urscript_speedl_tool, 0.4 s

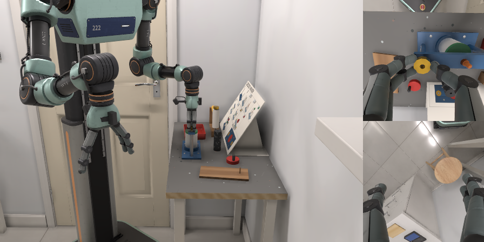R -197 379 772, 0 100 0, 64 0 77, 126, tips 0 -75 146, 12 74 147, -12 74 147. L 45 517 1361, 0 100 0, 6 0 100, 20, tips 0 19 144, 12 -19 146, -12 -18 145. Base. Camera 672, 0 34 94, 100 0 0

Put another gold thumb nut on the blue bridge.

speedl(in_tool([0.000, 0.000, 0.000, 0.00, 0.00, 0.00]), a=5) # right
rq_move(0) # right
set_thumb([0.000, 0.000, 0.000]) # right
set_index([0.000, 0.000, 0.000]) # right
set_middle([0.000, 0.000, 0.000]) # right
speedl(in_tool([-0.005, -0.001, 0.000, 0.00, 0.01, 1.94]), a=5) # left
rq_move(244) # left
set_thumb([0.000, 0.000, 0.000]) # left
set_index([0.000, 0.000, 0.000]) # left
set_middle([0.000, 0.000, 0.000]) # left
set_base([0.000, 0.000, 0.000])
